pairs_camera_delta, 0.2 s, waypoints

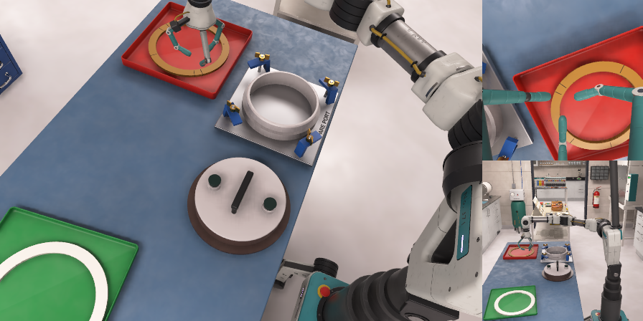R -121 -283 1041, -10 51 85, -30 -83 47, 47, tips 0 -30 168, 26 15 168, -26 15 167. Base. Camera 794, 10 -51 -85

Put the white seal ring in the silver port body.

position x=-40 y=+84 z=-55 rotation rx=-4.7 ry=+27.1 rz=+44.7 grip=-1 thumb thumb_x=+0 thumb_y=+0 thumb_z=+0 index index_x=+0 index_y=+0 index_z=+0 middle middle_x=-1 middle_y=+0 middle_z=+0 | base forward=+1 left=+0 turn_left=+0.0
